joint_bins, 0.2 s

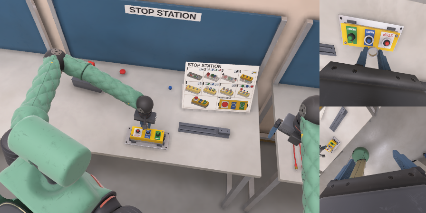R joints 129 75 -97 106 -71 116 -145, 605 -533 648, 0 0 -100, 0 -100 0, 110. L joints 76 41 -97 121 -108 81 105, 603 83 119, 0 0 -100, -40 92 0, 29. Torso joints 838. Base. Camera 1 -429 1525, 45 31 -84, 59 -80 2

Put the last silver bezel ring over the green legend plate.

128 128 128 128 128 128 128 255 123 112 138 118 129 138 209 45 127 128 128 128
